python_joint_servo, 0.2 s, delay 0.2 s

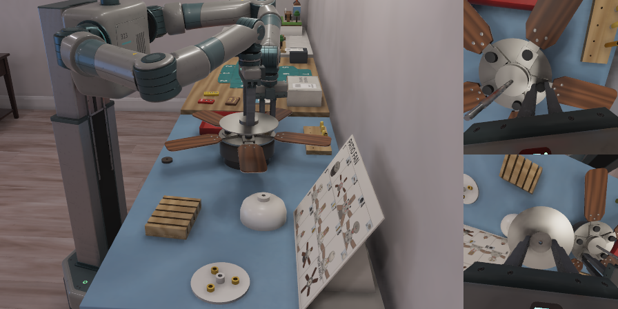R joints 89 31 -79 104 -88 100 -134, 588 -127 266, -1 0 -100, -44 90 0, 57. L joints 98 29 -112 106 -88 71 -167, 576 119 137, 0 0 -100, 88 47 0, 21. Torso joints 713. Base. Camera 994 -1384 771, -31 85 -43, 94 34 -1
right.servo_j([1.555, 0.544, -1.383, 1.814, -1.540, 1.748, -2.330])
right.gripper.move(0.057)
left.servo_j([1.702, 0.504, -1.946, 1.844, -1.543, 1.237, -2.910])
left.gripper.move(0.021)
torso.move(0.713)
base.move(0.000, 0.000, 0.000)

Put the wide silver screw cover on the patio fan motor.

right.servo_j([1.553, 0.544, -1.384, 1.813, -1.542, 1.747, -2.332])
right.gripper.move(0.047)
left.servo_j([1.709, 0.502, -1.959, 1.846, -1.539, 1.226, -2.389])
left.gripper.move(0.033)
torso.move(0.714)
